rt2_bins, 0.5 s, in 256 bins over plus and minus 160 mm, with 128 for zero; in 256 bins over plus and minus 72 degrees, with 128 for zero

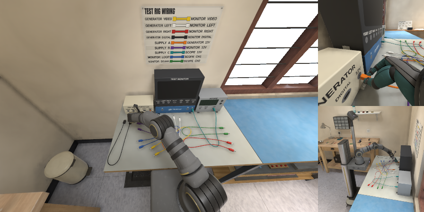R 617 197 50, 73 -2 -68, -3 -100 0, 0, tips 13 30 104, 13 48 106, 5 36 59. Base. Head -3 45. Camera 21 155 718, 71 -4 -71, -5 -100 0

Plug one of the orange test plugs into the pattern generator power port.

0 131 133 128 128 128 128 255 128 128 128 128 128 128 128 128 125 128 128 128 128 128
